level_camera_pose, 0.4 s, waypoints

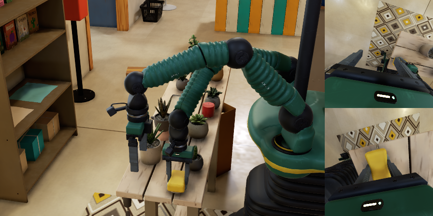R 55 1024 1358, 0 100 -1, -98 0 21, 54. L -78 804 1184, 0 100 0, 19 0 98, 110. Base. Camera 1065, 0 47 88, 100 0 0
R514756589500600499402500521054 L480701546500600500519500598110 B500500500

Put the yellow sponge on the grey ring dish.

R514756590500600499402500521082
